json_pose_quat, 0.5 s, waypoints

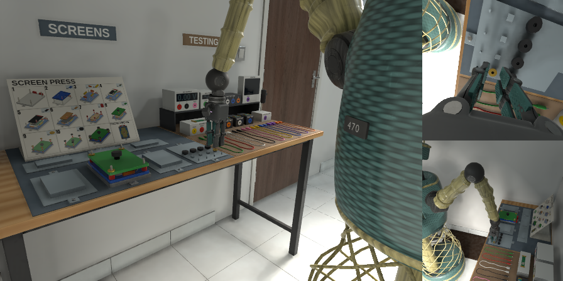R 361 -584 45, 0 0 -100, 57 -82 0, 24. Base. Camera 487 412 349, -10 -95 -29, -99 10 3
{"arm": {"position": [0.361, -0.584, 0.045], "rotation": [0.001, -0.953, -0.301, 0.000], "gripper": 0.024}, "base": [0.000, 0.000, 0.000]}

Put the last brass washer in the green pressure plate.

{"arm": {"position": [0.361, -0.584, 0.023], "rotation": [0.001, -0.954, -0.301, 0.001]}}
